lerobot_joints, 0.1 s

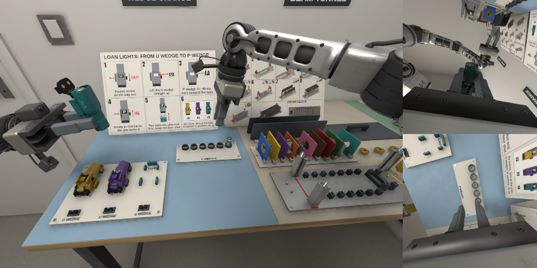R joints 100 24 -93 67 -74 88 -45, 548 -106 134, 0 17 -98, 100 -2 -1, 25. L joints 42 59 -37 94 162 -68 98, 441 174 217, -1 -99 13, 100 -1 0, 28. Torso joints 368. Base. Camera 127 -9 396, 80 -9 -60, -11 -99 0
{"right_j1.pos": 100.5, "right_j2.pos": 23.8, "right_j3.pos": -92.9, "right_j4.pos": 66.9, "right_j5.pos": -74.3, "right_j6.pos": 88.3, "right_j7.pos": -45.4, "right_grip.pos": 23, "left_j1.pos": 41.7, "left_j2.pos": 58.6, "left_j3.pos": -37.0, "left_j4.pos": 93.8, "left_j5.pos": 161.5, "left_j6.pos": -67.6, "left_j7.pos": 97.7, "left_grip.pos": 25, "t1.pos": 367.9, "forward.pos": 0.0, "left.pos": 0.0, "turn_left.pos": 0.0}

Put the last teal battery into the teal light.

{"right_j1.pos": 99.1, "right_j2.pos": 22.3, "right_j3.pos": -97.1, "right_j4.pos": 61.8, "right_j5.pos": -79.3, "right_j6.pos": 89.6, "right_j7.pos": -49.7, "right_grip.pos": 23, "left_j1.pos": 41.7, "left_j2.pos": 58.6, "left_j3.pos": -37.0, "left_j4.pos": 93.8, "left_j5.pos": 161.6, "left_j6.pos": -67.6, "left_j7.pos": 97.6, "left_grip.pos": 0, "t1.pos": 367.9, "forward.pos": 0.0, "left.pos": 0.0, "turn_left.pos": 0.0}
